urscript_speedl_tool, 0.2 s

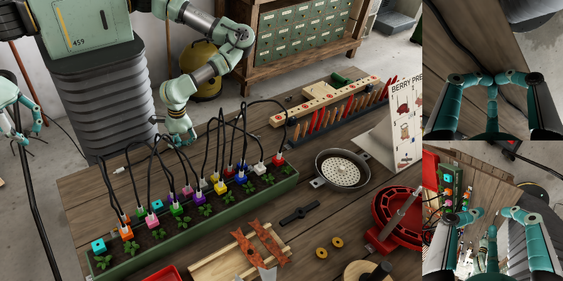R -449 503 539, 19 98 -7, -35 13 93, 37, tips 0 -26 147, 23 14 147, -23 13 147. L -114 803 799, 0 100 0, -46 0 89, 5, tips 0 13 133, 6 -4 133, -10 -6 132. Base. Camera 802, 0 70 72, 100 0 0

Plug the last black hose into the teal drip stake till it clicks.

speedl(in_tool([0.000, 0.000, 0.000, 0.00, 0.00, 0.00]), a=5) # right
rq_move(189) # right
set_thumb([0.000, 0.000, 0.000]) # right
set_index([0.000, 0.000, 0.000]) # right
set_middle([0.000, 0.000, 0.000]) # right
speedl(in_tool([0.000, 0.000, 0.000, 0.00, 0.00, 0.00]), a=5) # left
rq_move(255) # left
set_thumb([0.000, -0.022, -0.012]) # left
set_index([-0.032, 0.016, -0.023]) # left
set_middle([0.030, 0.018, -0.020]) # left
set_base([0.000, 0.000, 0.00])
